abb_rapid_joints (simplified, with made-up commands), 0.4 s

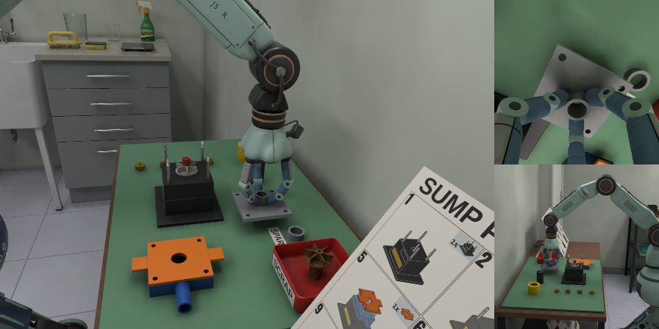R joints 4 34 87 1 49 85, 535 -42 70, 0 0 -100, -1 -100 0, 22, tips 0 -19 146, 17 10 147, -17 9 147. Torso joints 235. Base. Camera 331 -611 435, 26 86 -45, 96 -26 6
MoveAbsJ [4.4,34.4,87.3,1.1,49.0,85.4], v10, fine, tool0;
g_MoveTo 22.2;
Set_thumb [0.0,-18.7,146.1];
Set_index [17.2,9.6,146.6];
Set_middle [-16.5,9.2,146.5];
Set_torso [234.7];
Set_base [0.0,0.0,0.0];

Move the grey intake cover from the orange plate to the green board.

MoveAbsJ [2.0,41.3,79.5,0.8,49.4,87.9], v150, fine, tool0;
g_MoveTo 7.2;
Set_thumb [0.0,-6.1,139.9];
Set_index [0.5,-0.2,137.3];
Set_middle [-0.2,0.3,137.3];
